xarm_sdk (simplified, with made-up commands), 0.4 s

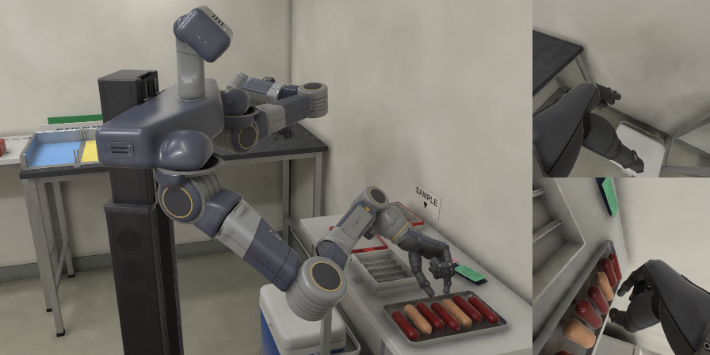R 593 -89 66, 26 -65 -72, 92 38 -1, 11, tips 15 28 124, 15 65 125, 6 44 75, -10 40 66, -22 39 60. L 169 624 199, 45 -31 -84, -38 -92 14, 96, tips 15 12 123, 21 -106 124, 4 -106 125, -13 -107 122, -28 -104 102. Base. Camera 361 -1078 694, -14 92 -36, 99 14 -1
right.set_servo_cartesian([592.9, -89.5, 65.9, -179.3, 44.3, 113.0])
right.set_gripper_position(101)
right.move_thumb(15.3, 28.2, 124.5)
right.move_index(15.2, 65.5, 125.0)
right.move_middle(6.2, 43.7, 74.6)
right.move_ring(-10.0, 40.0, 65.8)
right.move_little(-21.5, 38.9, 60.2)
left.set_servo_cartesian([168.9, 623.7, 198.8, 170.9, -31.7, -17.5])
left.set_gripper_position(850)
left.move_thumb(15.0, 12.0, 123.1)
left.move_index(21.1, -105.7, 124.2)
left.move_middle(4.0, -106.2, 125.3)
left.move_ring(-12.6, -106.9, 121.5)
left.move_little(-28.1, -104.4, 102.2)
base.move(0.0, 0.0, 0.0)

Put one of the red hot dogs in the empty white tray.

right.set_servo_cartesian([595.7, -88.8, 61.4, -179.8, 44.0, 112.9])
right.move_thumb(15.2, 28.1, 124.5)
right.move_index(15.7, 65.6, 125.4)
right.move_middle(6.1, 43.6, 74.6)
right.move_ring(-10.0, 40.0, 65.6)
right.move_little(-21.1, 38.2, 59.7)
left.set_servo_cartesian([166.0, 626.2, 201.0, 171.3, -31.6, -17.5])
base.move(0.2, 0.0, 0.0)
